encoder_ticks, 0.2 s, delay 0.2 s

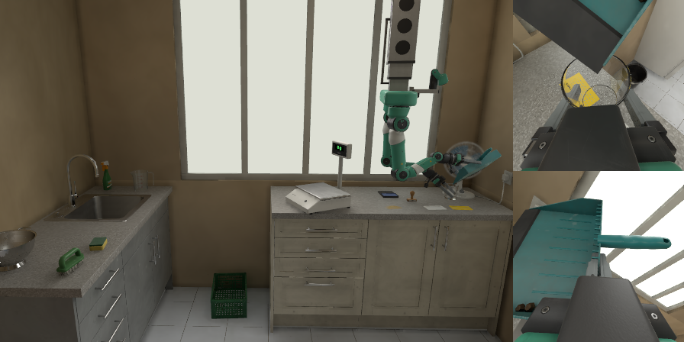R joints -20 1 121 -19 -41 -19, 480 -82 1250, 98 13 -12, 18 -80 57, 3. L joints -20 -7 99 5 -40 -7, 395 37 1013, 73 -33 -60, -42 -91 0, 74. Torso joints 492. Base. Camera -232 -2514 1729, -25 94 -24, 97 26 0
1823,2060,3423,1831,1585,1831,3,1815,1970,3178,2107,1598,1971,74,492,0,0,2048

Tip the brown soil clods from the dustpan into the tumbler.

1764,2079,3430,1744,1545,1828,0,1815,1970,3174,2108,1602,1970,64,492,0,0,2048
